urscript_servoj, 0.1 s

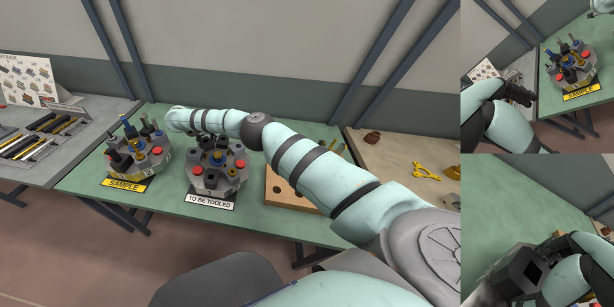R joints 89 13 -88 42 103 -115 160, 605 -97 950, 0 0 -100, 30 -95 0, 43, tips 13 11 105, 20 67 106, 5 66 106. L joints 73 141 -32 137 148 -80 55, 270 330 1275, 0 0 -100, -100 0 0, 81, tips 13 10 103, 18 -89 104, 3 -90 105. Torso joints 303. Base. Head -19 44. Camera 105 -25 1431, 63 -24 -74, -33 -95 2
servoj([1.5460, 0.2255, -1.5375, 0.7320, 1.7985, -2.0157, 2.7874]) # right
rq_move(118) # right
set_thumb([0.013, 0.011, 0.105]) # right
set_index([0.020, 0.067, 0.106]) # right
set_middle([0.005, 0.066, 0.106]) # right
servoj([1.2799, 2.4537, -0.5641, 2.3825, 2.5794, -1.3907, 0.9553]) # left
rq_move(0) # left
set_thumb([0.013, 0.010, 0.103]) # left
set_index([0.018, -0.089, 0.104]) # left
set_middle([0.003, -0.090, 0.105]) # left
set_torso([0.303])
set_base([0.000, 0.000, 0.0000])
set_head([-0.3320, 0.7679])

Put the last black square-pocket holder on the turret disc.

servoj([1.5447, 0.2250, -1.5378, 0.7324, 1.7986, -2.0146, 2.7860]) # right
rq_move(106) # right
set_thumb([0.014, 0.008, 0.105]) # right
set_index([0.020, 0.069, 0.106]) # right
set_middle([0.005, 0.069, 0.106]) # right
servoj([1.2779, 2.4519, -0.5624, 2.3812, 2.5787, -1.3911, 0.9561]) # left
set_base([0.000, 0.000, 0.0001])
